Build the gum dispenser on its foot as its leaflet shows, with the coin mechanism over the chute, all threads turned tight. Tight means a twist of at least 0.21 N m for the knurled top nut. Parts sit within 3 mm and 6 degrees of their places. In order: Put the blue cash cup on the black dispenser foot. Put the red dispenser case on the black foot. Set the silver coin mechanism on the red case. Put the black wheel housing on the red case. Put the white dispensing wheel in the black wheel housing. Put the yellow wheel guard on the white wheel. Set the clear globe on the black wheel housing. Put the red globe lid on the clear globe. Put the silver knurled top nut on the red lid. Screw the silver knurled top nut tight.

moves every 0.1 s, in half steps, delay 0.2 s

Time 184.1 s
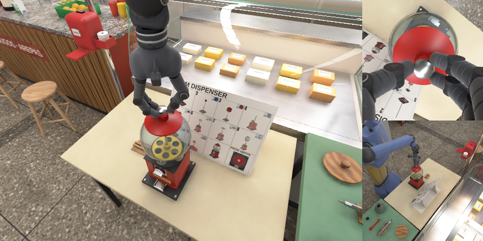C548 R486584342500600499400500501020t500477676i515519677m485521678e565480268

hold
hold
hold
hold
R496498499500504500500e499496498
R496498501500524500500t500519493i500489496m500485495e487474486
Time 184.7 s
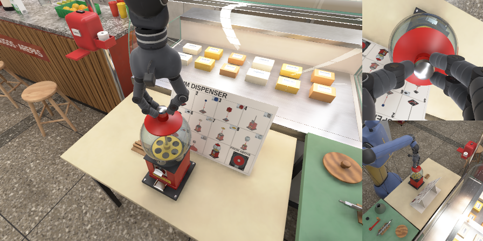C548 R486584341500600499400500510020t500477676i515519677m485522678e566481268

R494498502503544501500t500520492i500488496m500484495e476458474
R494498502503558501500e485474482
R496498501501560502500m500483494
R498498505500538500500
R499500504500516500500
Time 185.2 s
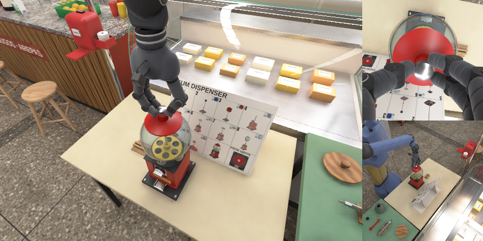C548 R486584341500600500409500542019t500478676i515516677m485522678e562475264

hold
hold
R499500503502520499500t500521491m500482493
R499500503502538499500t500522491
R499502503502546499500m500481493e510510503
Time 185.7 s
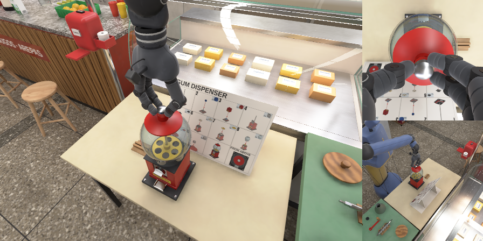C548 R486584341500600499415500553018t500478676i515516676m485522678e562475265

R499502503500546500500
R499502503500532500500
hold
hold
R497498499500500500500
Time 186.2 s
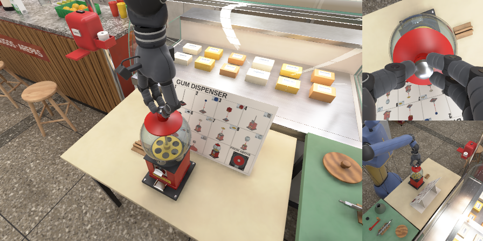C548 R486584341500600499436500577016t500479675i515514676m485521678e563477266

hold
hold
hold
R497496497500500500500
hold
R497498499t500521491m500479492
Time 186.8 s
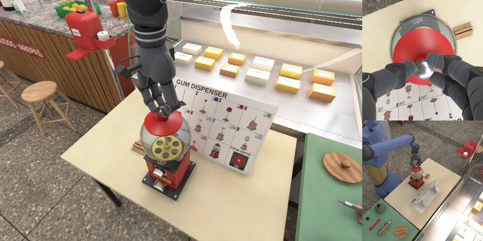C548 R486584341499600499436501577016t500479675i515514676m485521678e563477266

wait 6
Rt500512496i500496499m500488496
Rt500501500i500499500m500499500
Rt500499500i500501500m500501500
R497498497t500498500i500503500m500502500
Rt500497500i500504500m500503500
Rt500494500i500510501m500505500
R497498499t500493500i500512501m500505499
Rt500496500i500509501m500503499
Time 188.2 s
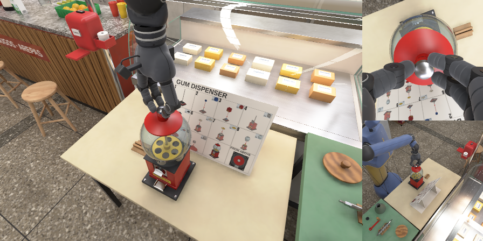C548 R486583341499600499436501577020t500477676i515516676m485524679e563477266

hold
Rm500499500
Rm500499500
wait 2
R498492501502502499500e496494495
R501482504502504499500t500499500e491480486
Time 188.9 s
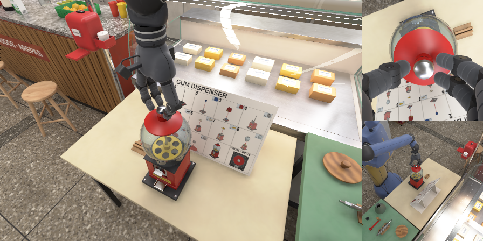C548 R486583341499600499436501577034t500471676i515528677m485528678e563477266

R504464501e487466473
R512450492e494466464
R529446480e512478456
R550452472e529488448
R568464464e543498441
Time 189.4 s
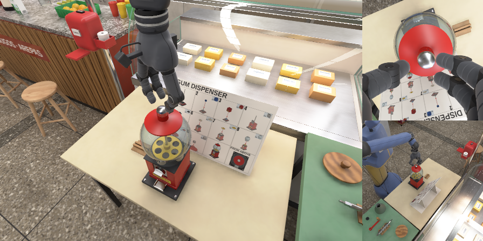C548 R487577341500600500438500578035t500470676i515528677m485528678e561470260

R577474459e550504436
R572482458e546506442
R561486462e538508451
R542488473e527506468
R526492483e516504480
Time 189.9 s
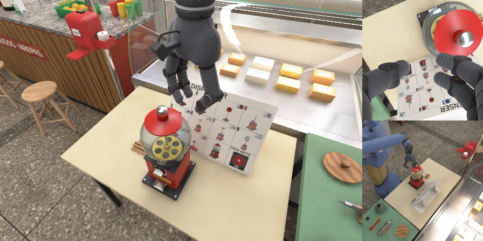C548 R505568332499600500438499578035t500470676i515528677m485528678e572469243

R508496493
R501498497
hold
hold
hold
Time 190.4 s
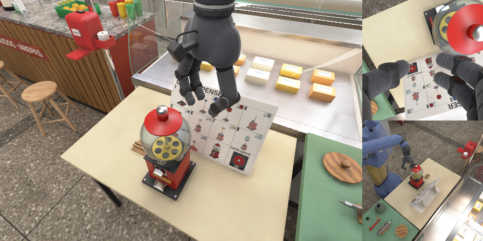C548 R512567328499600500438500578035t500470676i515528677m485528678e576470238

hold
hold
hold
hold
hold
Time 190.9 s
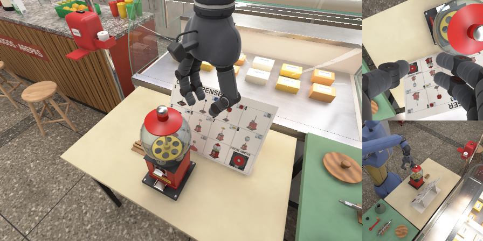C548 R513567328500600500438500578035t500470676i515528677m485528678e576470238

hold
hold
hold
hold
hold
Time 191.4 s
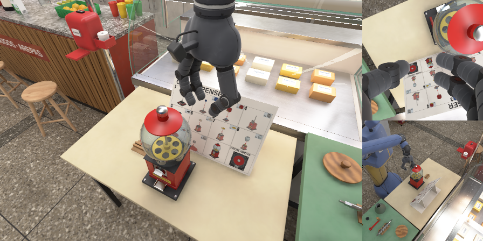C548 R513567328500600500438500578035t500470676i515528677m485528678e576470238

done
